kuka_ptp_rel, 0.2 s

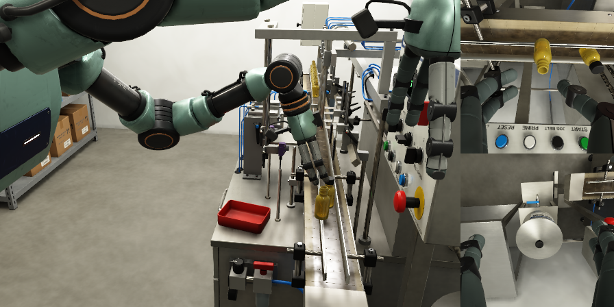R joints 105 -23 5 6 -109 -66, 635 10 593, 0 0 -100, 0 100 0, 126, tips 0 -75 146, 12 74 147, -12 74 147. L joints 21 40 102 41 -98 -84, 563 421 348, 38 -1 -93, 2 100 0, 48, tips 0 34 145, 12 -32 147, -12 -32 147. Torso joints 830. Camera 498 -450 759, -14 91 -40, 99 15 0

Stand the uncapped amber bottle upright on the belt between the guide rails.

R: PTP_REL {A1 -0.26, A2 0.02, A3 0.44, A4 -0.09, A5 -0.20, A6 0.00}
L: PTP_REL {A1 0.02, A2 -0.04, A3 -0.11, A4 0.16, A5 -0.10, A6 0.02}
L: GRIP(48.7)
